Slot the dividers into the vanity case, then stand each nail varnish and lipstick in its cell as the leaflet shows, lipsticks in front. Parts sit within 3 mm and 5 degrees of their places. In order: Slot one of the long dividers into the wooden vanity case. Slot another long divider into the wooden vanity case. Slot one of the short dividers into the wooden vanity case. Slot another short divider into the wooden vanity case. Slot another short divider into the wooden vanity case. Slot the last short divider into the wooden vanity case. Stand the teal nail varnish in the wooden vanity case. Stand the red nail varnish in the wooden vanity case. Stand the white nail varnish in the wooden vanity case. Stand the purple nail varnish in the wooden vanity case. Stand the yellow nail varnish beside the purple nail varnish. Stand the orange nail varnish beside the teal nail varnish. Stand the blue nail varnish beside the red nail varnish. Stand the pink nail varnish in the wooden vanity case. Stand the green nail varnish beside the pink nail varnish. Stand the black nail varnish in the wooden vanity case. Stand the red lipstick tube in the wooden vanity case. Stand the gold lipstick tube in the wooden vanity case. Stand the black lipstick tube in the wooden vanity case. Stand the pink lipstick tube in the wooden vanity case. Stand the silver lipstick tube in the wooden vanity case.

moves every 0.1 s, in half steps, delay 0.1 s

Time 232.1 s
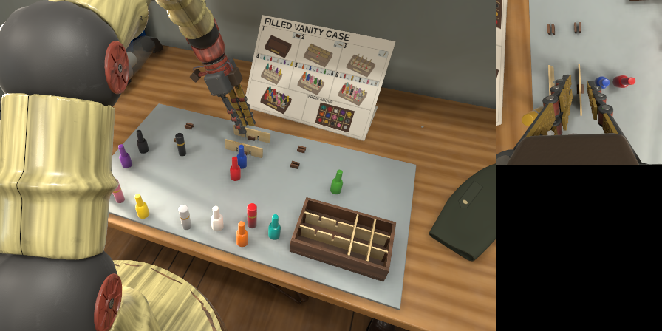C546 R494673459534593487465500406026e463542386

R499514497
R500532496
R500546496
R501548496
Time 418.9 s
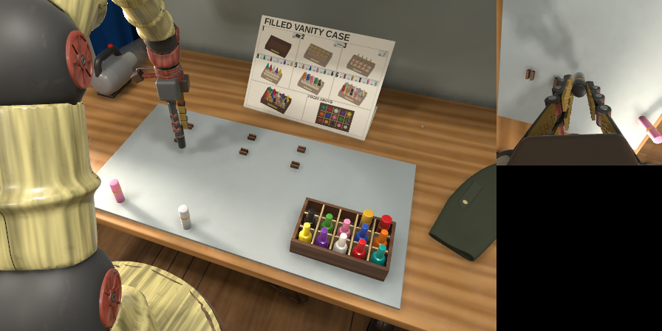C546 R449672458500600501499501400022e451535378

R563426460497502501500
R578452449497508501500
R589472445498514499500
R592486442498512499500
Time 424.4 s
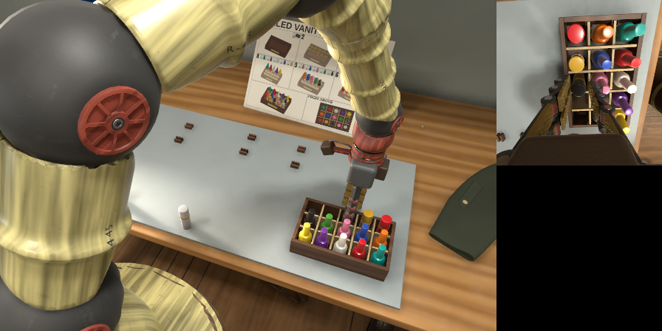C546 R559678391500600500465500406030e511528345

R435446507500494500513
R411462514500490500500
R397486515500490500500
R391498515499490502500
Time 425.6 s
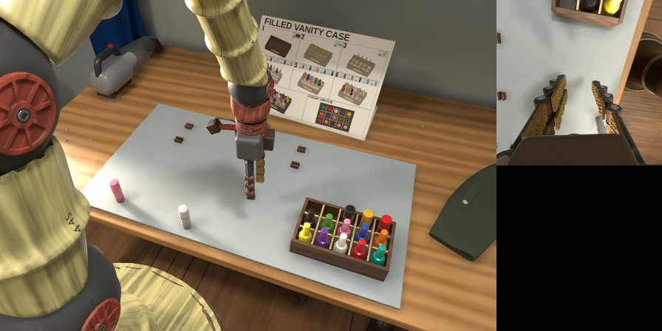C546 R501669400501600500484500401043e478512347

R393498516501490503500
R393498514501490503500
R393498514501488503500
R393498516501488503500
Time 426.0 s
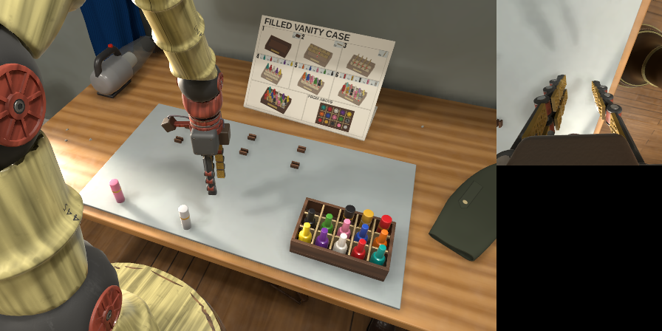C546 R475669404501600500494500400043e466511349

R391498515501490503500
R391496515501490503500
R391496515501488503500
R393496516500488504500
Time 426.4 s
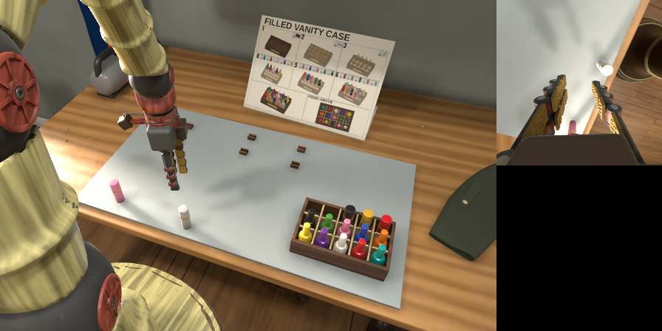C546 R452669407502600500502500400043e454511351

R393498516499490504500
R393498516499490502500
R393498516501488503500
R393498514501488503500
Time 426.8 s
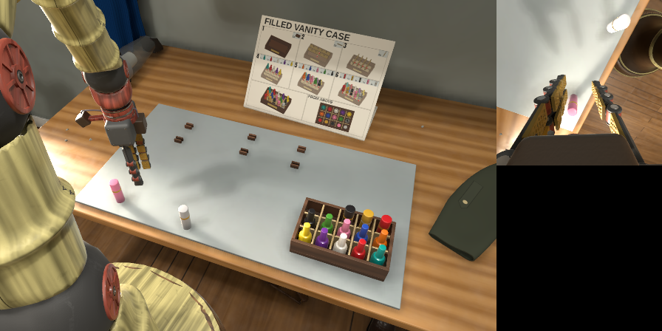C546 R429669411501600500510500401043e442513353

R403500511501490503500
R432512508501494503500
R465522506
R488516502
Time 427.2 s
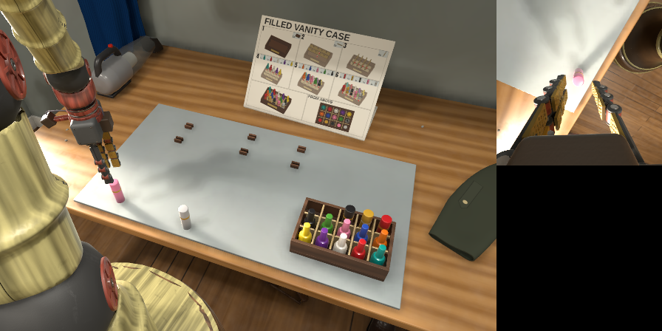C546 R412671413501600500516500401043e432516355

R498504499
Re506522491
Re506522491
hold
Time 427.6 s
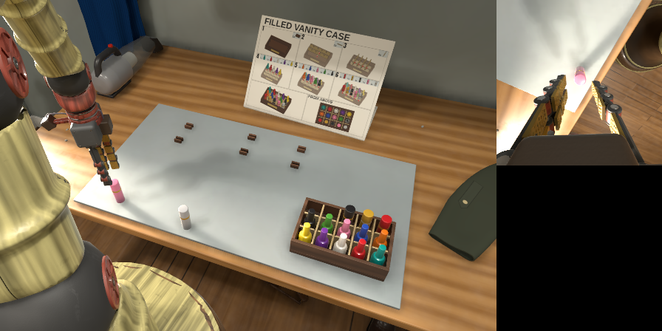C546 R411673414500600500516500401043e431518356

hold
R505514498
R508528497
R508536497
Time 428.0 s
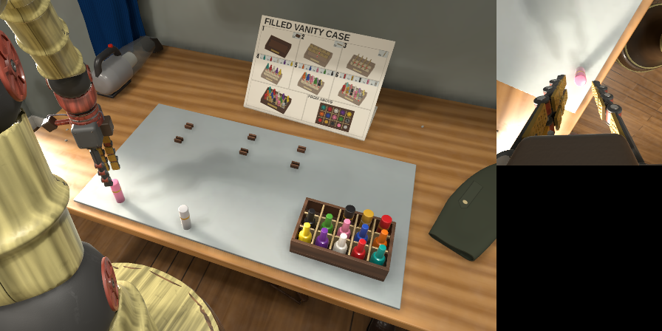C546 R411675414500600500516500401043e431520355

R503534499500500500460
R501526496500500500460
R501514496502498501460
hold
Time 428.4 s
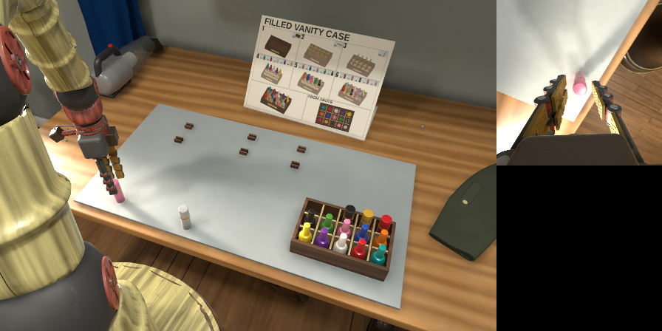C546 R412682414500600500516500401041e430525359

R501498496500500500462
hold
hold
hold
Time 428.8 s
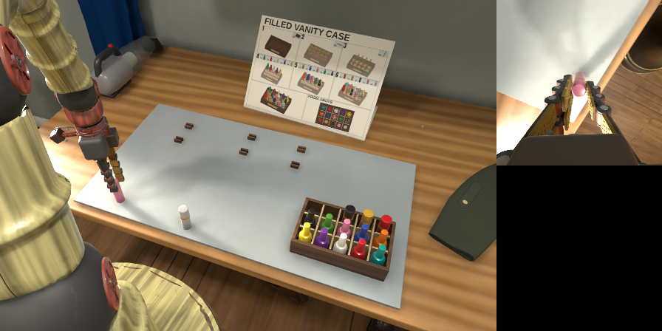C546 R412683414500600500516500401022e430525360

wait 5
R501498496
R502498494
hold
hold
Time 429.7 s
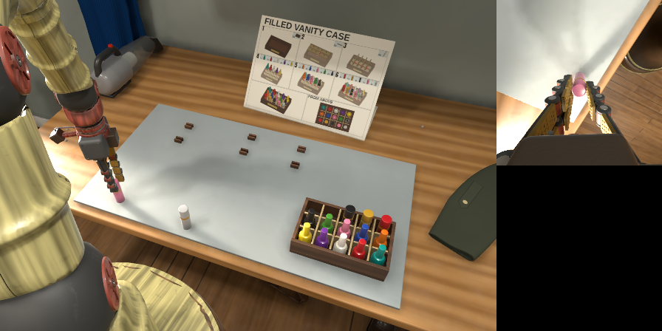C546 R412683414500600500516500401022e430525359

R503476497
R506450496
R517418496
R533402494
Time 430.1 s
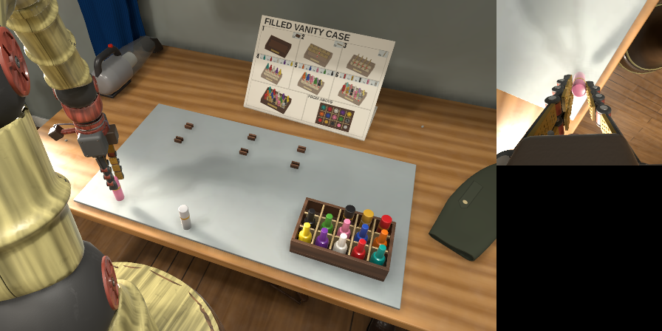C546 R412678414500600500516500401022e431522357

R557408492500496500500
R575430489498490499500e544464466
R587456487498480499500e544478476
R593476487499470497500e542486486
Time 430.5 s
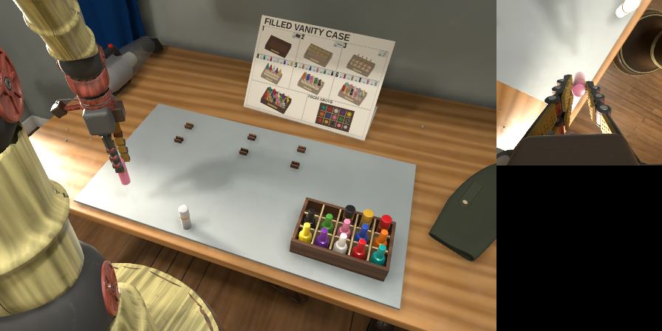C546 R423661412499600501520501402022e440510347

R602488487499468497500e543490493
R612494484499472497500e547496495
R617496482501474498500e549498496
R617498482501476498500e548498498
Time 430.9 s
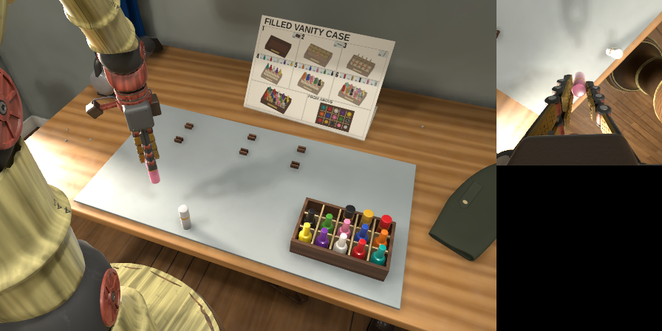C546 R444658409499600500540500408022e450507343

R617498482501476498500e548500499
R617498482499474497500e548502499
R617496482500474496500e548504499
R617496482500474496500e547506501
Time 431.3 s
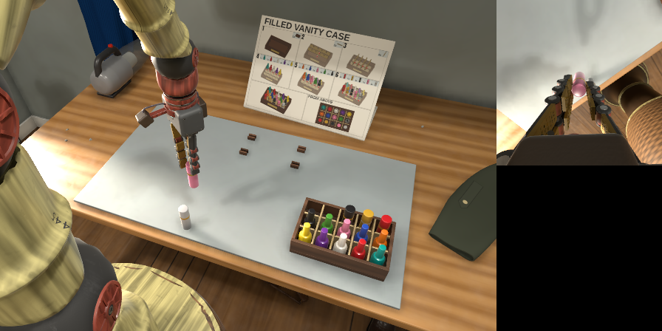C546 R469658406498600500556501417022e461506341

R616496484501474498500e549508502
R617498482501476498500e551510503
R617498482499476497500e550510505
R617498482499474497500e554512504
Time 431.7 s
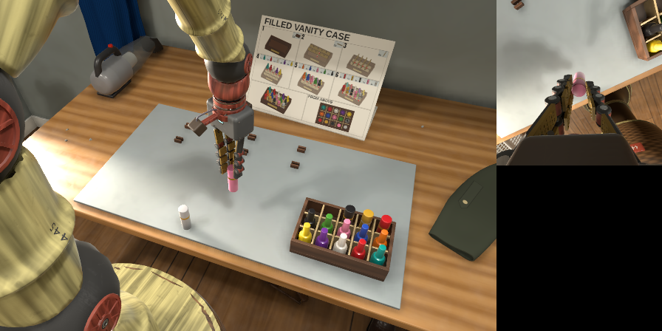C546 R493658402499600500571501429022e472507340

R617498482499474497500e556514505
R615498481500476496500e557516503
R616496484501476496500e557518503
R617496482501474498500e559520504
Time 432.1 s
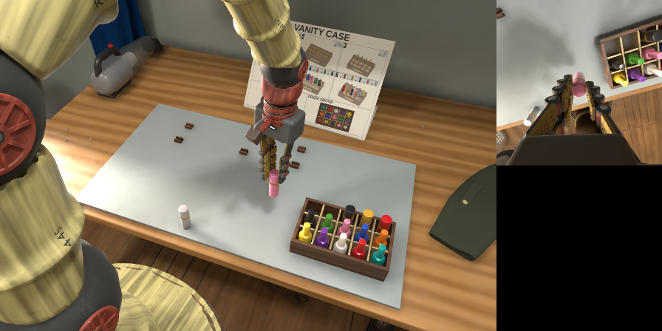C546 R517658399499600500582501443022e483509340

R615498481499474497500e558524506
R610498483499476497500
R587498487499482497500
R560496489501488496500
